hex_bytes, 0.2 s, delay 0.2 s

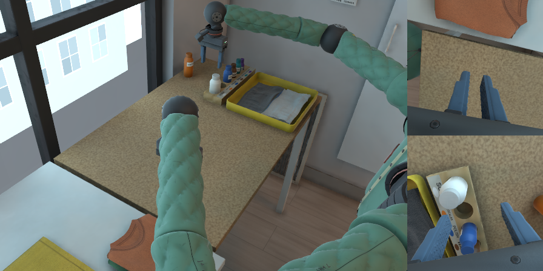R 77 727 1426, 0 100 0, -85 0 52, 69. L -23 709 713, 0 100 0, -85 0 52, 16. Base. Camera 1661, 4 62 79, 100 -6 0

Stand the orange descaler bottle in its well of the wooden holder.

79B8C87DD8008008005F8800800800800800800DA1800800800
